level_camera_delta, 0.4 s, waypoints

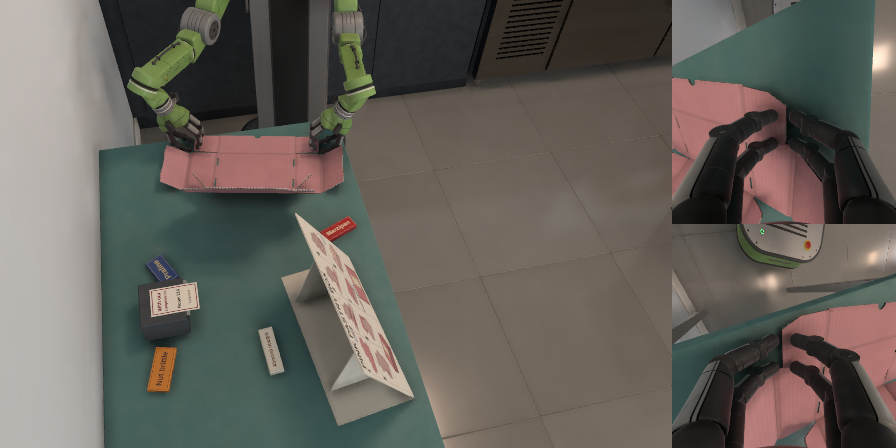R -375 1409 1349, 40 92 1, 92 -40 3, 11, tips 18 -13 146, 18 15 146, -18 14 147, -18 -14 146. L 8 1409 1358, -43 90 -1, 90 43 2, 11, tips 18 13 146, 18 -15 147, -18 -14 147, -18 14 146. Base. Camera 1428, 3 80 60, 100 -4 0

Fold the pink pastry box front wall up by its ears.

R510501501500500491506t500494502i500500500m500500500r500499501 L489502501500500504506t500505502i500500500m500500500r500502501 B500500500
